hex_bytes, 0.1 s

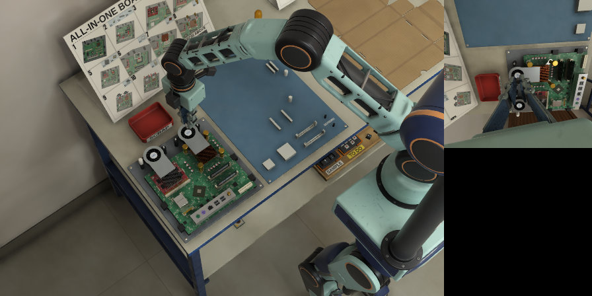R -117 1406 829, 1 100 0, 76 -1 -65, 11. Base. Camera 1521, -2 88 47, 100 2 0

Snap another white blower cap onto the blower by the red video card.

7007A8814800800800FFF800800800
